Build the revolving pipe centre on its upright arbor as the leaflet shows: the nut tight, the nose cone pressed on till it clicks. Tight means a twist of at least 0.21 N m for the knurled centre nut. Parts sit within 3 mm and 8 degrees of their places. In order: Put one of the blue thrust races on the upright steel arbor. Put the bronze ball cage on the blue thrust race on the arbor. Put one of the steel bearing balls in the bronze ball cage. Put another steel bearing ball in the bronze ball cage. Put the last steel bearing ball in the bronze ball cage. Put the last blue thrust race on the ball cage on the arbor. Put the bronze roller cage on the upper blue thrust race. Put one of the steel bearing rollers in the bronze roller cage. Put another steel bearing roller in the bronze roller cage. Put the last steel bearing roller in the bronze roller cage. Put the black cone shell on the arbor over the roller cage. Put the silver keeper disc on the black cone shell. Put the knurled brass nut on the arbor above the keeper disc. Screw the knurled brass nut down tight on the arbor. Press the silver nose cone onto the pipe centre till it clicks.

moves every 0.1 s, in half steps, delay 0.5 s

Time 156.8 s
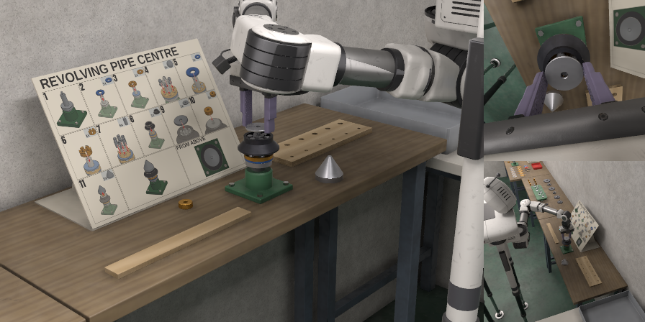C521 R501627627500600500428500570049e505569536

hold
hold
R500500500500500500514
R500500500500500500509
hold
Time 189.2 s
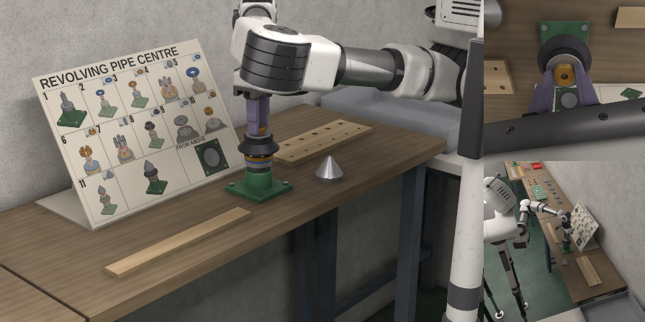C521 R501628627500600500433500426027e505570536

R500500500499610502500e496526501
R500500500499610502500
R500500500500610500500
R500500500500610500500
R500500500500610500500
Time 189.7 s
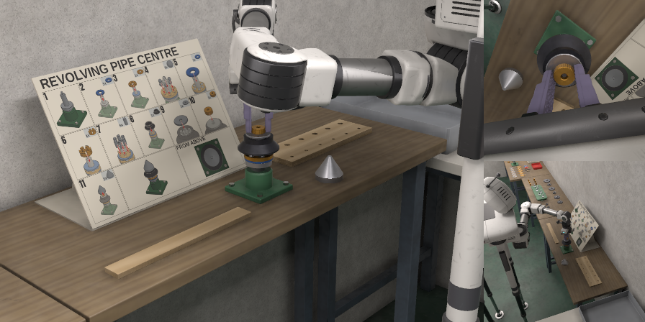C521 R501628627500600500401500514027e504576536

R500500500499612502500e498520508
R500500500499612502500
R500500500498610499500e498510501
R500500500498610499500e501480498
R500500500499610502500
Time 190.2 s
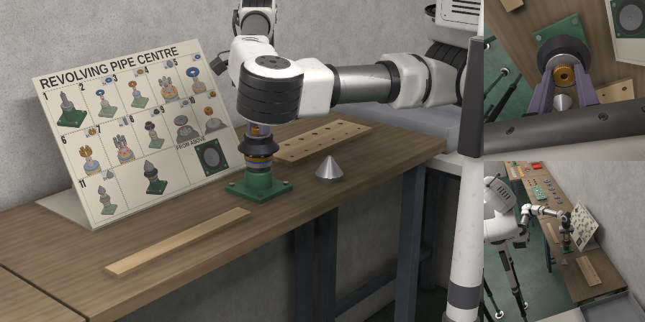C521 R501628627500600500457500590027e503581536

R500500500499610502500
R500500500500610500500
R500500500498604499500
R500500500500568500500
hold
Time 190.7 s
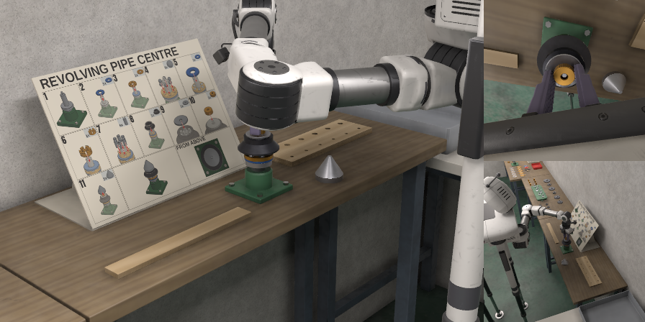C521 R501628627500600500551500586027e503582536

hold
R500500500500500500500
R500500500500500500515
R500500500500500500507
hold
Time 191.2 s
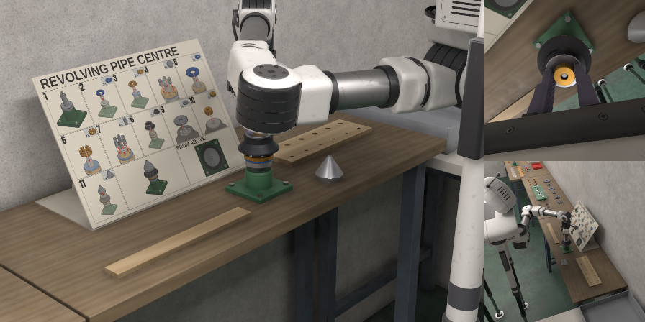C521 R501628627500600500594500533027e503584537

hold
R500500500500492500500
R500500500500454500500
R500500500500410500500
R500500500500386500500
R500500500500382500500
R500500500500382500500
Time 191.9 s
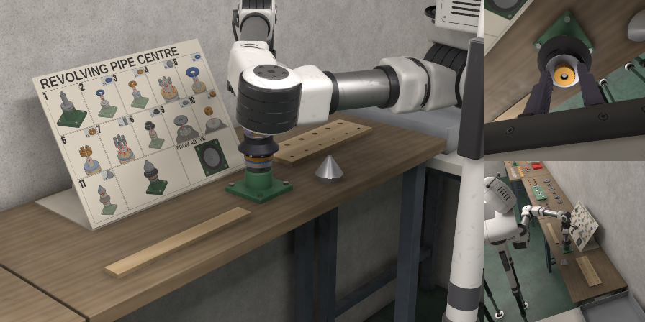C521 R501628627500600500594500535034e503584537

R500500500501382498500
R500500500502380499500
R500500500502380501500
R500500500500382500500
R500500500501382498500
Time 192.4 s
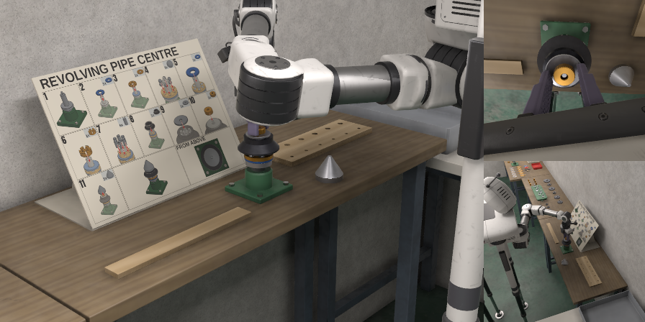C521 R501628627500600500528501596034e503579536

R500500500501382498500
R500500500500380500500
R500500500500380500500
R500500500502382501500
R500500500502382501500
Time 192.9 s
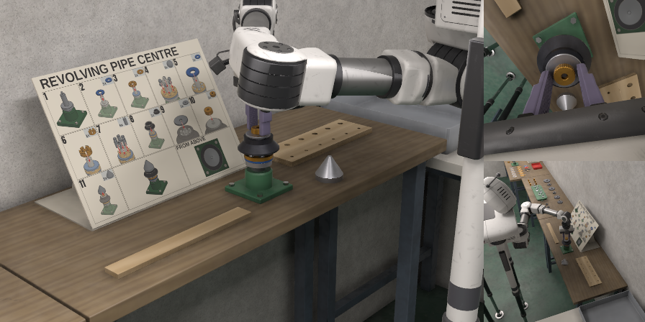C521 R501628627500600500438500579034e504575536

R500500500500382500500
R500500500500382500500
R500500500500382500500
R501500498501382498500
R500500500502380501500
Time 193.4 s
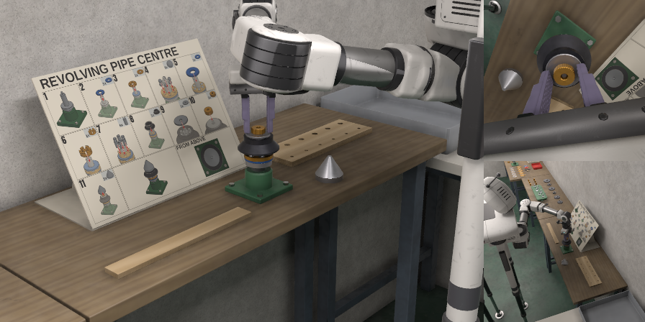C521 R501628627500600500403500474034e505567536

R500500500502380501500e504490501
R500500500500382500500e498504499
R500500500501382498500
R500500500500382500500e499500502
R500498500500382500500e499502502
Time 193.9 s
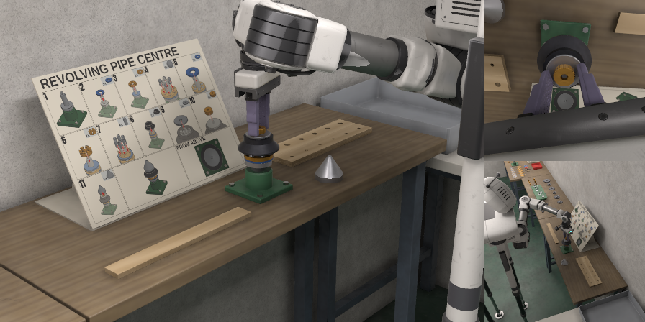C521 R501628627500600500475500403034e508558537

R500500500500388500500
R500500500500428500500
R500500500500472500500
hold
hold
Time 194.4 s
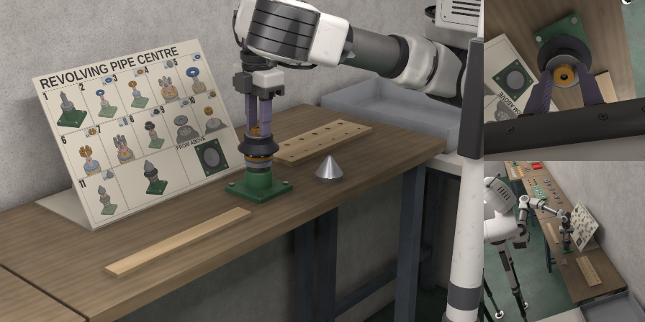C521 R501628627500600500572500430034e508558537

R500500500500500500466
hold
hold
hold
hold
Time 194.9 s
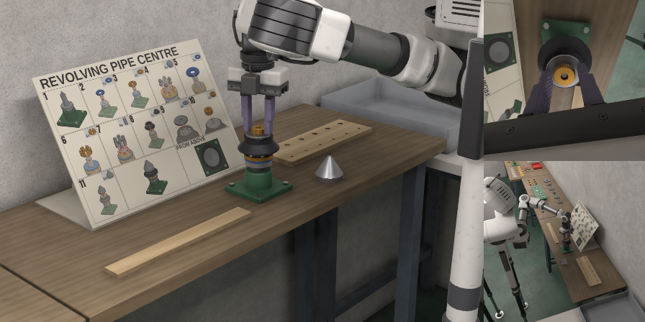C521 R501628627500600500590500457034e508556537

hold
R500500500500508500500
R500500500500544500500
R500500500500582500500e491532494
R500500500500604500500
R500500500500610500500
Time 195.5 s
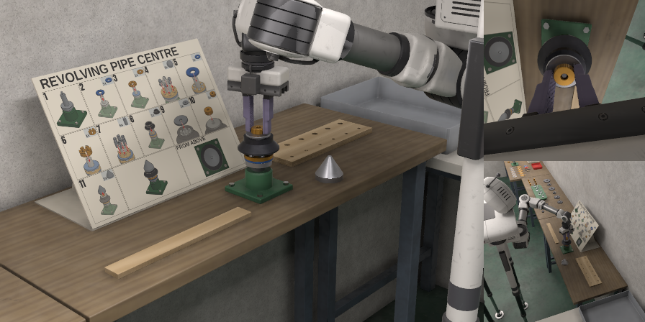C521 R501628627500600500590500457026e508556537

R500500500500610500500
R500500500500610500500
R500500500500610500500
R500500500499610502500e492532500
R500500500499610502500
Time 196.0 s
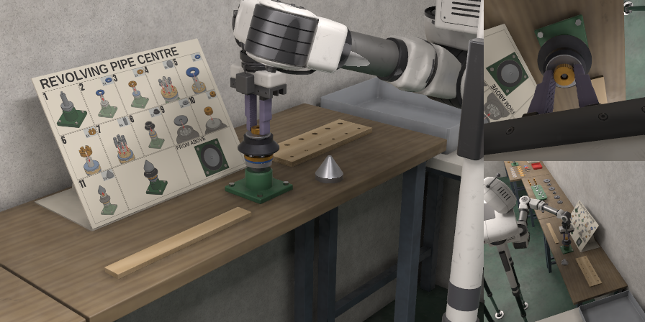C521 R501628627500600500560500420026e507561536

R500500500500610500500
R500500500500610500500
R500500500500610500500
R500500500499610502500e495526503
R500500500499610502500
